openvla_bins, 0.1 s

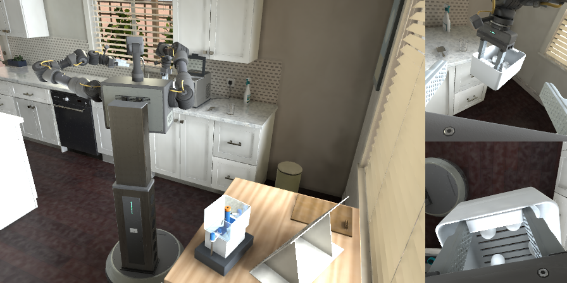R -355 -434 2221, -14 89 43, 16 -41 90, 59. L -594 -535 2048, 88 6 46, 41 40 -82, 110. Base. Camera 1016, 4 -91 -42

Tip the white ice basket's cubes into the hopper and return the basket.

128 128 128 128 128 128 104 128 128 128 128 128 128 254 103 129 115
